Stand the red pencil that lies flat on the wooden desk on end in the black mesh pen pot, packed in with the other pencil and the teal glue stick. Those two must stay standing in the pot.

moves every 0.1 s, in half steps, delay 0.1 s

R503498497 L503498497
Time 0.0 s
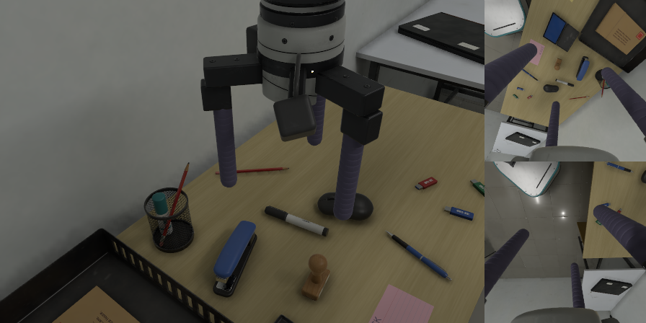C538 R646556358500600500400500492116e743481346 L514564331500600500400500492116e590448296

R503502497 L503502497
R502512499e498516501 L502510499e498516504
R502526499e498530501 L502524499e500530503
R503536497e498540501 L502536499e500540503
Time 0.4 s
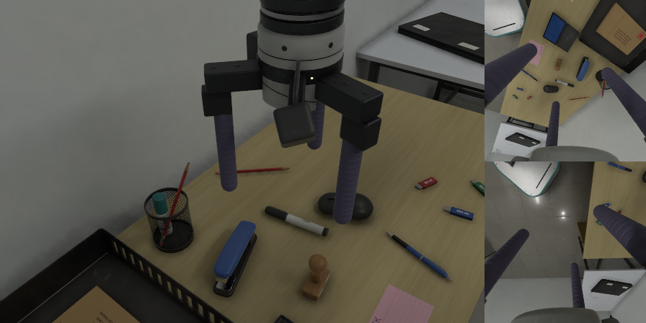C538 R646559358500600500400500492116e743484346 L514567331500600500400500492116e590451296

R503544497e500544503 L502544499e497542505
R503548497e498546504 L503548497e495544507
R502546499e498546504 L503544497e497544505
R500542497e498544501 L503540497e498542504
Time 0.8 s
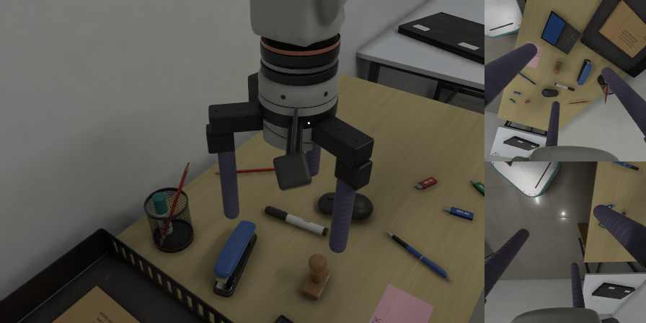C538 R646570358500600500400500492116e743494347 L514578331500600500400500492116e589461296

R502538496e498542501 L503538497e500542503
R503538497e500542500 L503536497e500542503
R503538497e500542500 L502536499e500542503
R502540499e498542501 L502538499e498542504
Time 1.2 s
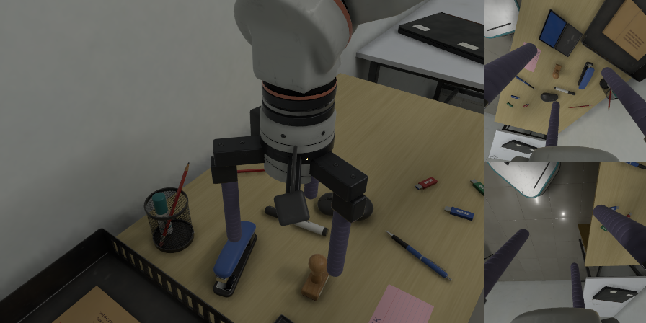C538 R646579358500600500400500492116e743503347 L514587331500600500400500492116e589470296

R502538499e498542501 L502538499e499542506
R502536499e500542500 L502536499e501542504
R503538497e500542500 L503536497e500542503
R503538497e500542500 L503536497e500542503
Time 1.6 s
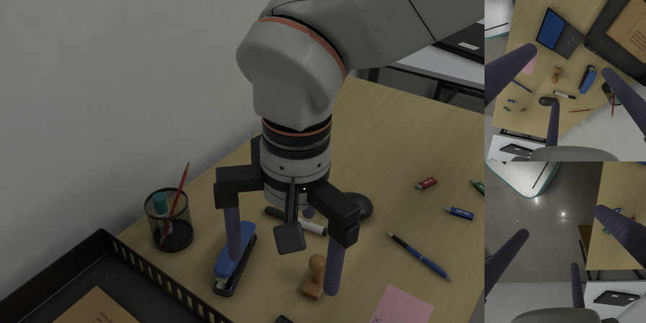C538 R646588358500600500400500492116e743512347 L514596331500600500400500492116e589479296

R503532497e499540498 L502530499e501542502
R502518499e499530498 L502518499e503532500
Le501516502
hold
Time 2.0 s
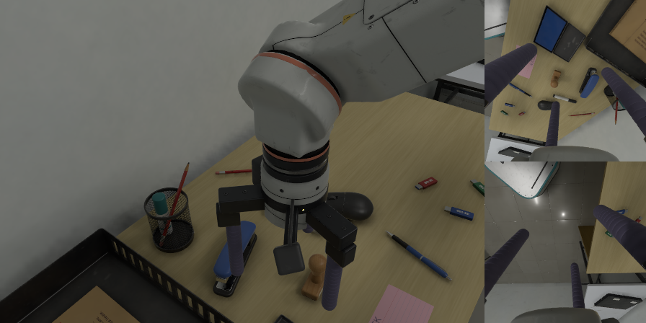C538 R646593358500600500400500492116e743518346 L514601331500600500400500492116e590485296

hold
hold
L502500499
L501500507e501506514
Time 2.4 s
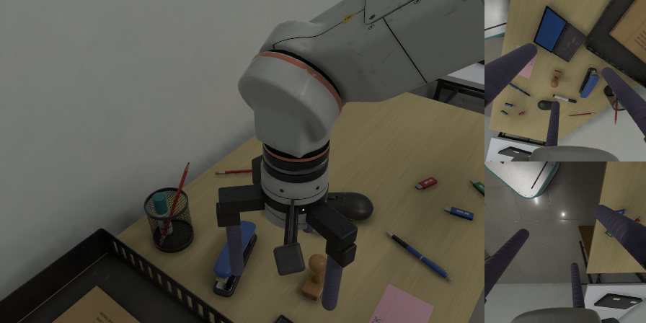C538 R646593358500600500400500492116e743518346 L514601331500600500400500492116e590485296

L497502538503498500500e504518546
L494506572504496499492e495526558
L492510596507492499500e480528552
L490512606512488498482e472530545
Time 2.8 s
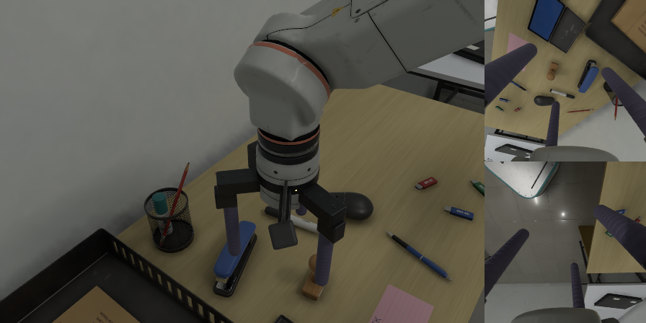C538 R646593358500600500400500492116e743518346 L512602346501600503401501488108e588490306

L490512608512486498500
L490512608513486497489
L490512608514486499500
R503500497 L490514608514486499490e471540547
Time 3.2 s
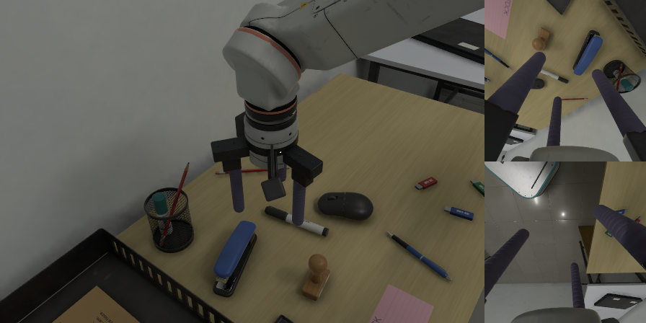C538 R646593358500600500400500492116e743518346 L509605370502599511402504478087e582497315

L489516611514486499500e473546550
L488518610514486499490e471548547
L490520608514486499500e470552545
L490522608514486499491e471558547
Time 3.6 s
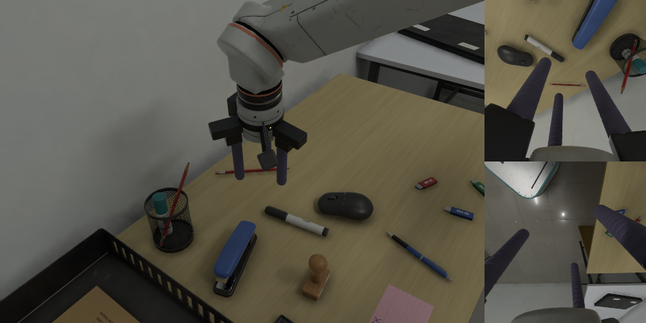C538 R646593358500600500400500492116e743518346 L507610395502598520405508469067e576507325

L488524607514486499500e471564547
L488526607514486499500e471570547
L488530607514486499500e471576544
L487536602514486499500e471586544
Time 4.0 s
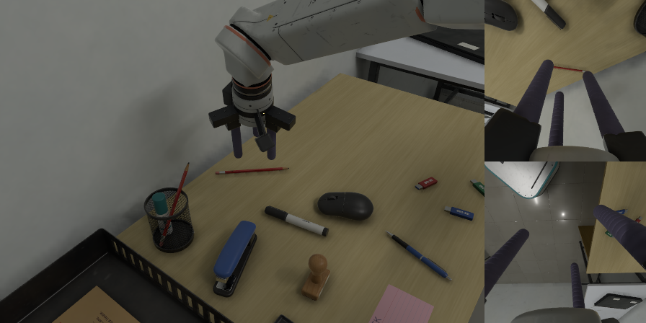C538 R646593358500600500400500492116e743518346 L504617418501596529409513460057e569522335

L489542601516486500500
L490548596516486500500
L491556584514488499500
L491562569512490498500
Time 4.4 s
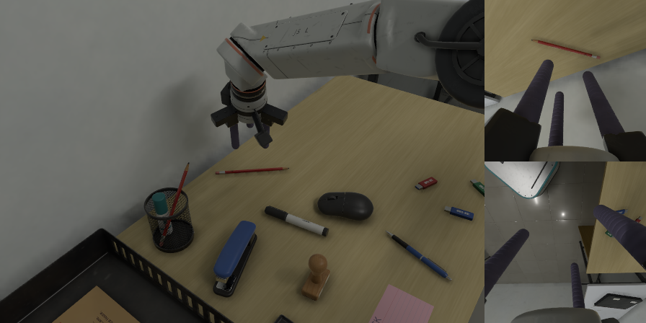C538 R646593358500600500400500492116e743518346 L501628439499593537414518453057e563543342

L492558547508492501500
L497550528
L499532511
L501516502
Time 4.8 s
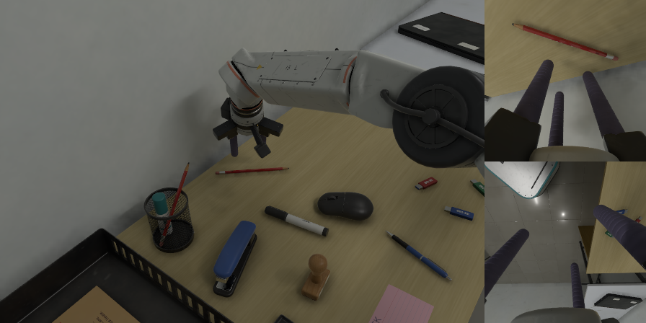C538 R646593358500600500400500492116e743518346 L500640447498592540415520450057e559558344

L503504497
L503502497
L503500497
L502500496
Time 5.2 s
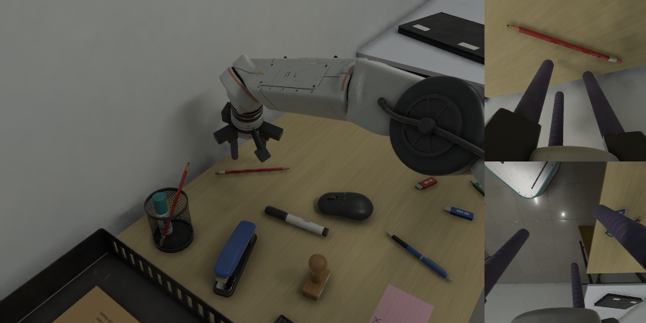C538 R646593358500600500400500492116e743518346 L500641447498592540415520450057e559559345

L503498497
L503500497
hold
hold
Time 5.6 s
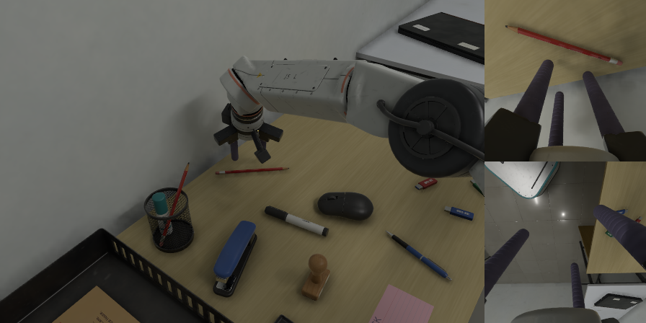C538 R646593358500600500400500492116e743518346 L500642448498592540415520450057e559560345

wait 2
L503496495
L505494493
L507492492
hold
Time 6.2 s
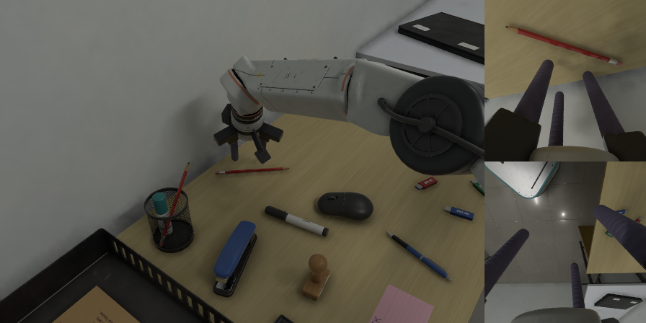C538 R646593358500600500400500492116e743518346 L500641447498591540415520450057e560558345

L503496495
hold
hold
L502512496502500499500
L501526494
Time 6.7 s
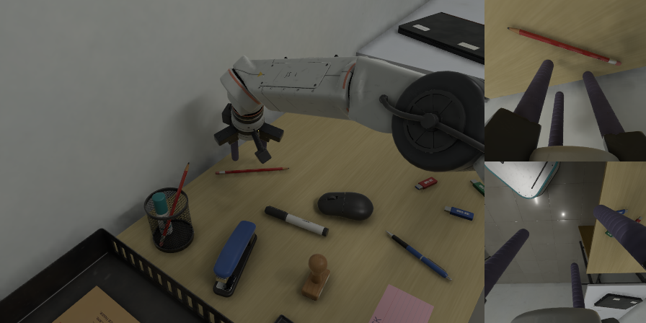C538 R646593358500600500400500492116e743518346 L500643447498591541416520450057e559559345

L499526493
L502516496
L503510497
L503504497
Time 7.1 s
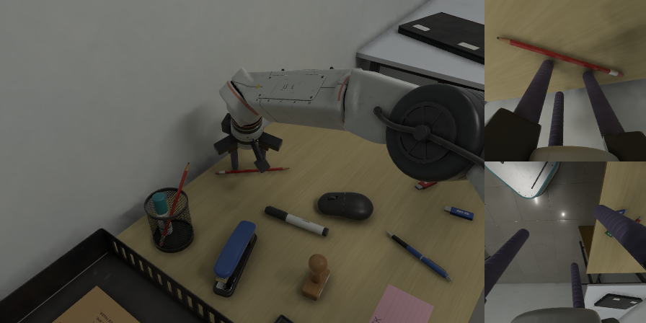C538 R646593358500600500400500492116e743518346 L500647447498591541416520450057e558562345

L503506497500500500497
hold
hold
L503506497500500500496
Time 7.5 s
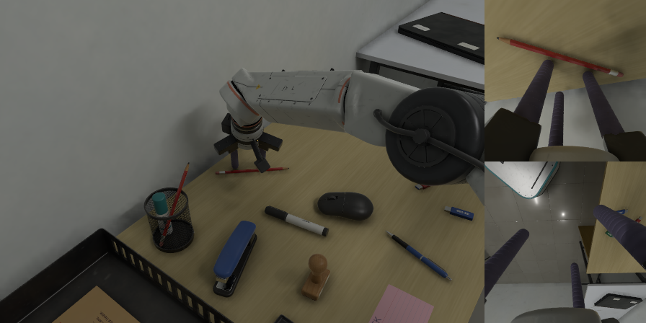C538 R646593358500600500400500492116e743518346 L500647447498591541416520450055e558562345

hold
hold
L503502497502500499503
L503500495
L502502480
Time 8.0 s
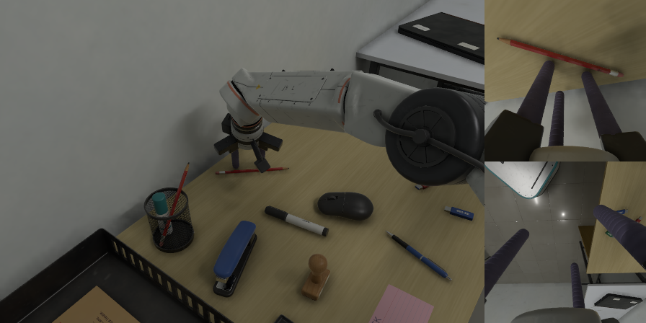C538 R646593358500600500400500492116e743518346 L500647447499591541416521451056e558562345

L503502462
L503502443e517444499
L505502432
L504502428
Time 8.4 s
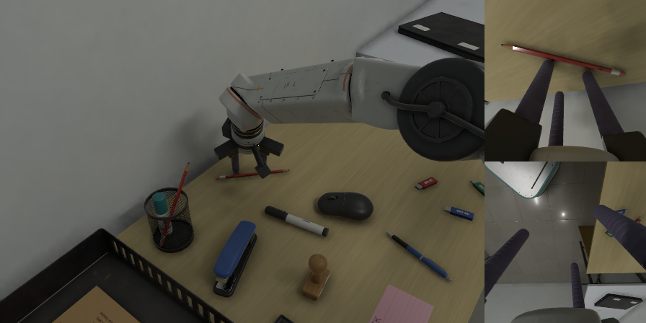C538 R646593358500600500400500492116e743518346 L500647439498591541415521451056e562548344

L505502427
R502498499 L506502434
L503502446
L502502458
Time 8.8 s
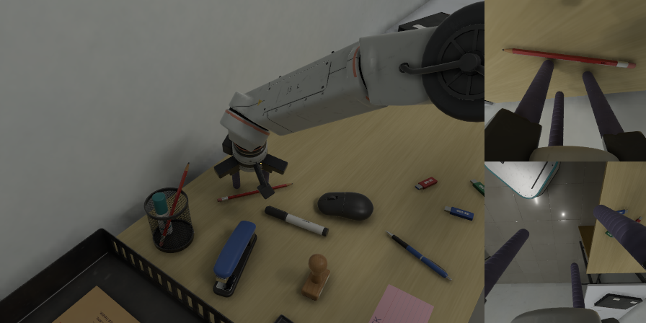C538 R646593358500600500400500492116e743518346 L501647426498590543415521451056e562536339

L501502466
L501502473
L501500479e504504505
L499490486496494498500
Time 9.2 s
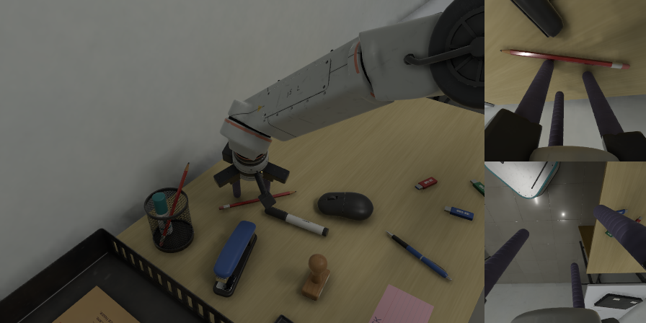C538 R646593358500600500400500492116e743518346 L501647420499591542415521451056e562533338

L497478490495488497497
L496472495492480496500
L493478495491472495494
L495486494489468493500
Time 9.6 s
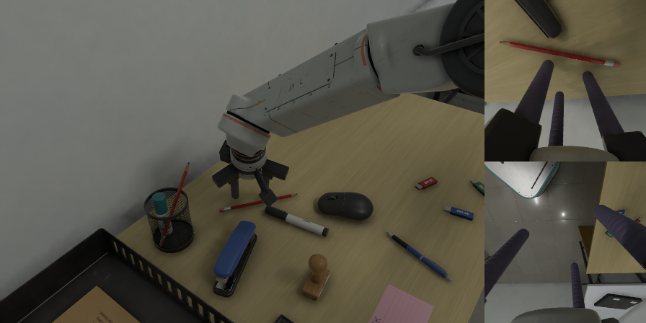C538 R646593358500600500400500492116e743518346 L500644418496593537422521441050e566532339

L494488492487468493497
L491486492487468493500
L491488492489468493500
L490490490489468493500
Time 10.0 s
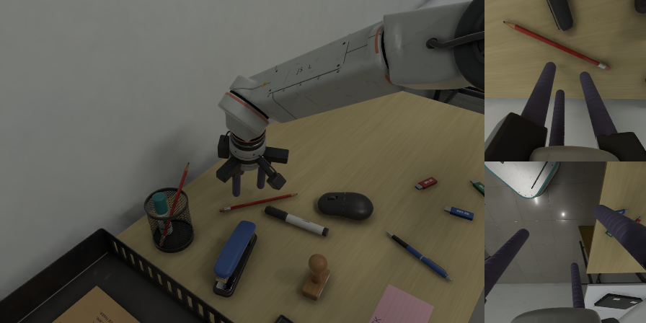C538 R646593358500600500400500492116e743518346 L498641417494596527441518422047e569536342

L490492488487468493495
L491494489488468492500
L490496490489468493500
L488496489489468493500
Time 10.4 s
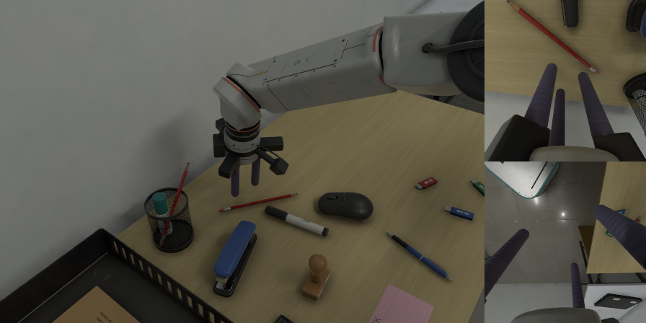C538 R646593358500600500400500492116e743518346 L495640415494598517463514408042e568541344

L490498488489468493496
L490500490488468494500
L492500491488468494500
L492502491489470493500
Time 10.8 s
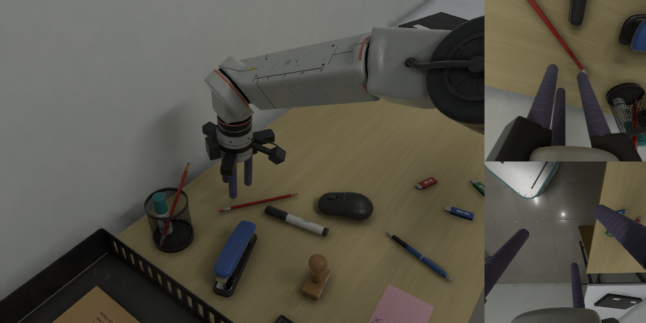C538 R646593358500600500400500492116e743518346 L493641413496600506487506401038e563548344

L495504491492476493500
L495510491495484497500
L496514495497490497500
L499512496
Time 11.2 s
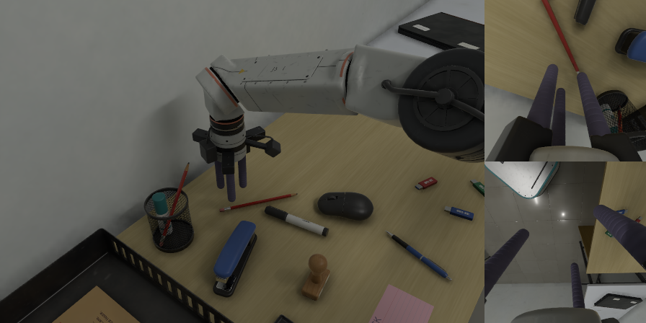C538 R646593358500600500400500492116e743518346 L491643412499600500503500400038e558555343

L500506497
L502500496
hold
hold
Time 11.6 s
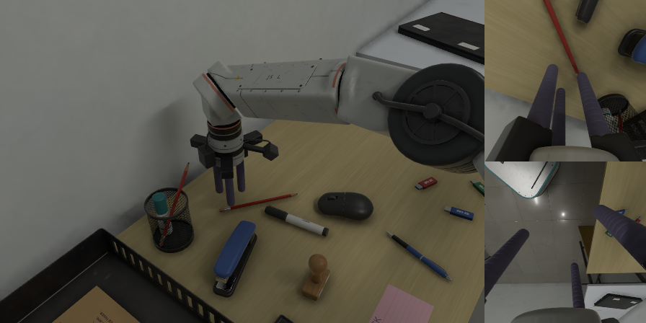C538 R646593358500600500400500492116e743518346 L490645412500600500504500400038e557556343

hold
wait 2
L500500487500488500496
L495502478498476501491
L494504477498474501500e505506503
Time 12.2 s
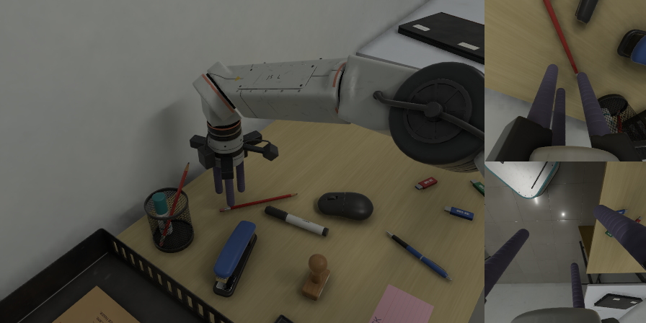C538 R646593358500600500400500492116e743518346 L490645410500600500511500401030e558555343

L498508481500478500496
L499514486500486500500
L500518490
L501514494
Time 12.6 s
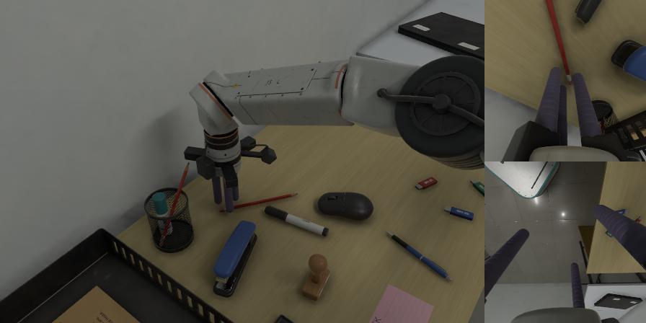C538 R646593358500600500400500492116e743518346 L488648407500600499524499403025e559556344

L502506496
hold
hold
L503504497500500500485
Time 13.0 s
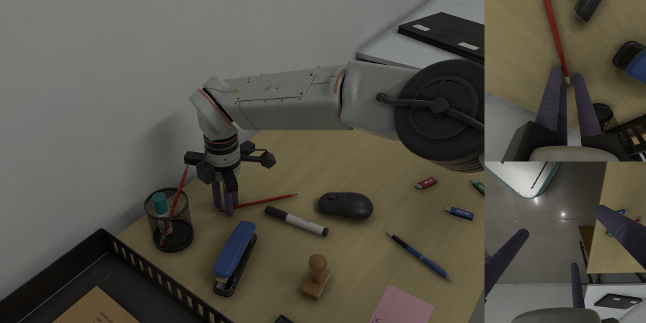C538 R646593358500600500400500492116e743518346 L488649407500600500524500403025e559556344

hold
hold
hold
hold
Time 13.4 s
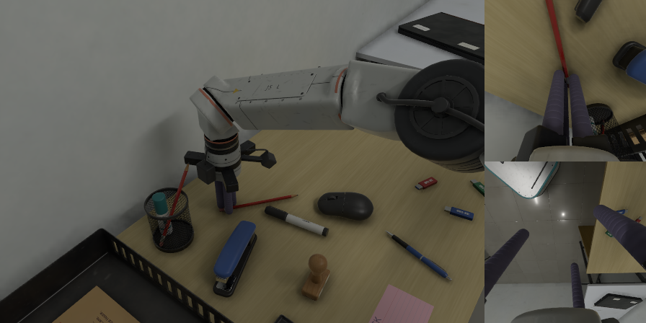C538 R646593358500600500400500492116e743518346 L489649407500600500524500403012e559556344

L502504499
L501504502
L498504504
L499502506
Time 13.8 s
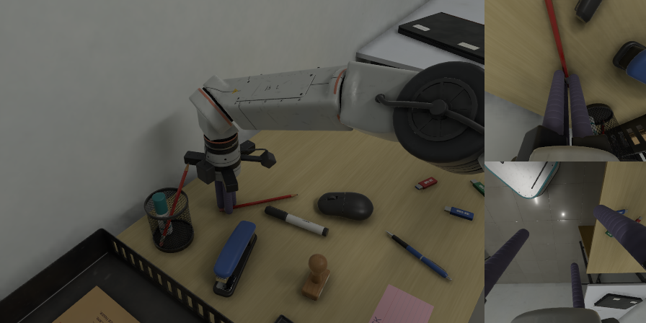C538 R646593358500600500400500492116e743518346 L488649407500600500524500403012e558557343

L501496504
L501486502
L503468497
L505454496
